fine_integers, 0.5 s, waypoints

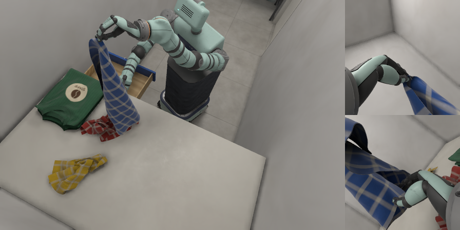R 736 125 1016, 12 96 24, 99 -12 0, 30, tips 13 18 104, 17 61 105, 4 60 105. L 744 139 1474, 92 -17 -35, -34 6 -94, 0, tips 13 -35 105, 17 -42 105, 4 -40 104. Base. Camera 910 601 1898, -36 -28 -89, -76 65 10
73644,12532,101553,-10997,-9773,-14138,2964,1292,1816,10414,1731,6066,10501,361,6014,10474,74391,13934,147401,-13558,16146,-11298,0,1318,-3504,10465,1732,-4185,10467,390,-3982,10374,0,0,0

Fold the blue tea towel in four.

73638,12522,101588,-10990,-9771,-14142,1729,1299,2272,10417,1728,5292,10503,364,5240,10477,74373,13960,147424,-13550,16126,-11306,0,1869,-7270,8029,1552,-1970,9140,431,-2944,9730,-3,-1,1
